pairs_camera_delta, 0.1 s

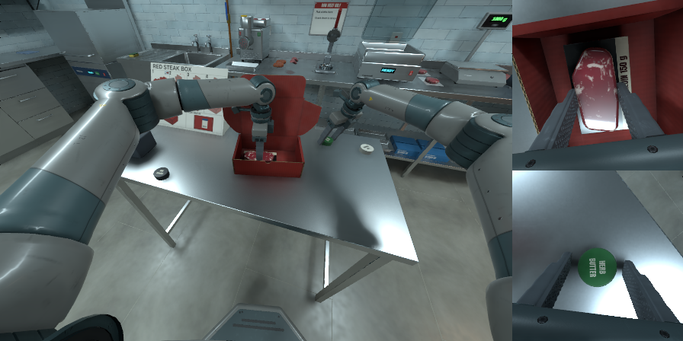R 337 -147 808, -13 47 87, 91 -30 30, 74. L 16 -55 692, 0 71 71, 9 -70 70, 56. Base. Head 4 45. Camera 487, 0 -71 -71

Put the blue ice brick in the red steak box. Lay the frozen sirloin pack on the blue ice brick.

R: position x=+0 y=+0 z=+1 grip=-40 | L: position x=+0 y=-16 z=-17 rotation rx=-0.1 ry=+0.0 rz=+0.0 grip=+18 | base forward=+0 left=+0 turn_left=+0.0
